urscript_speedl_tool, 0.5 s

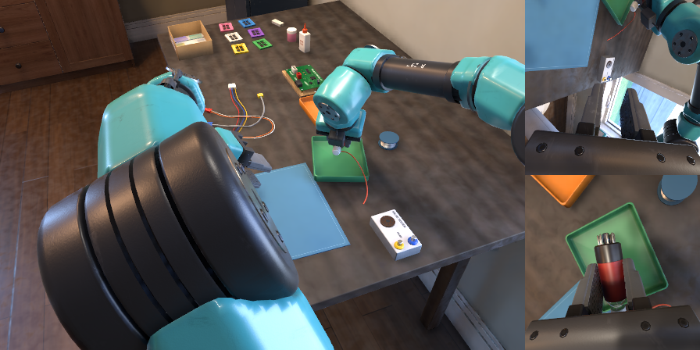R 150 620 776, 13 87 47, 95 3 -31, 27. L -34 494 534, 69 61 39, 56 -79 25, 24. Camera 708, -3 69 73, 100 4 0

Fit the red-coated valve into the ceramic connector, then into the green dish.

speedl(in_tool([-0.008, 0.007, 0.058, -0.03, 0.02, -0.06]), a=5) # right
rq_move(254) # right
speedl(in_tool([0.000, 0.000, 0.000, 0.00, 0.00, 0.00]), a=5) # left
rq_move(190) # left
